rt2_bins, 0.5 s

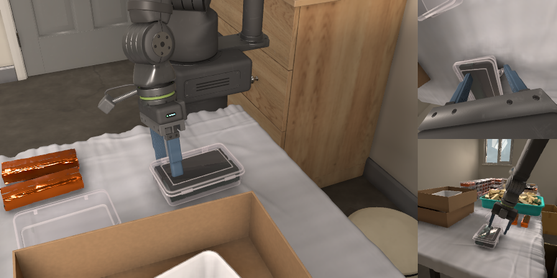R 198 354 40, -2 28 -96, 5 -96 -28, 72. Camera 411 1029 578, -33 -75 -57, -92 40 0

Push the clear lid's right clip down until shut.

0 128 128 128 128 128 128 125
